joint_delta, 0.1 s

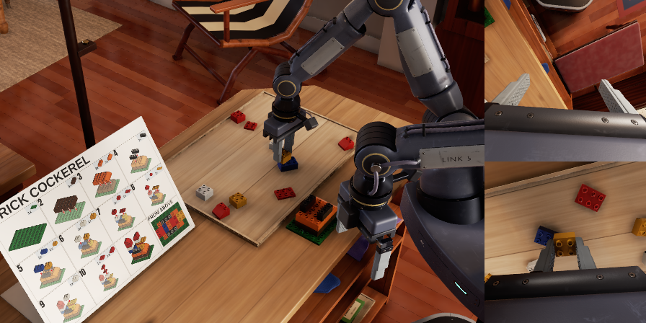R joints 23 21 -18 107 -14 40 36, 347 -460 82, 0 0 -100, 92 39 0, 31. L joints -35 29 -6 87 -15 75 35, 444 41 268, 0 0 -100, 0 100 0, 110. Torso joints 512. Base. Camera 929 653 1084, -30 -71 -64, -92 38 1

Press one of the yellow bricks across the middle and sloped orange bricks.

R425461494574461491576469 B500500500
